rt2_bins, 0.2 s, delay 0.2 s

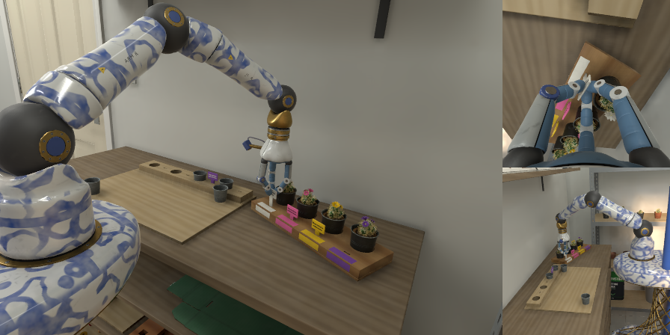R 582 -144 77, -4 1 -100, 91 -41 -4, 0, tips 0 -10 146, 6 4 145, -6 4 145. Base. Camera -167 -523 435, 81 49 -33, 53 -84 5

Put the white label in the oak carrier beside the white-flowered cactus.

0 128 128 122 128 128 128 255 128 128 128 128 128 128 128 128 128 128 128 128
